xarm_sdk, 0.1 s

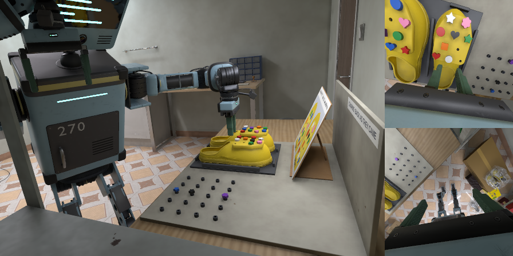R 418 -107 408, 0 0 -100, 0 -100 0, 110. L 445 437 148, 1 0 -100, 48 -88 1, 32. Base. Camera 1091 -239 440, -77 58 -28, 62 78 -10
right.set_servo_cartesian([418.3, -106.7, 407.7, 180.0, -0.2, 0.0])
right.set_gripper_position(850)
left.set_servo_cartesian([445.4, 436.5, 148.1, 179.7, -0.8, 28.9])
left.set_gripper_position(251)
base.move(0.0, 0.0, 0.0)

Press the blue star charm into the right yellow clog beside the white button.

right.set_servo_cartesian([418.7, -106.7, 407.5, 180.0, -0.1, 0.0])
left.set_servo_cartesian([448.3, 383.6, 143.1, 179.7, -0.6, 28.9])
